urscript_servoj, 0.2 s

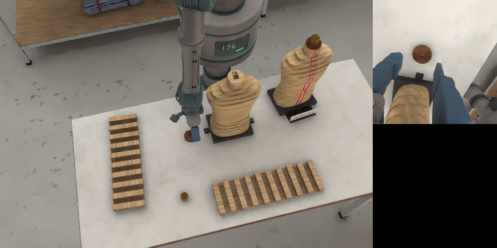R joints 33 58 114 -14 15 -107, 385 -251 57, -13 1 -99, -99 5 13, 68. Torso joints 262. Base. Camera 1042 -409 1283, -47 10 -88, 29 96 -5
servoj([0.5805, 1.0106, 1.9841, -0.2386, 0.2634, -1.8646])
rq_move(62)
set_torso([0.262])
set_base([0.000, 0.000, 0.0000])

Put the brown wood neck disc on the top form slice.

servoj([0.5841, 1.0218, 1.9755, -0.2424, 0.2608, -1.8643])
set_base([0.000, 0.000, -0.0001])
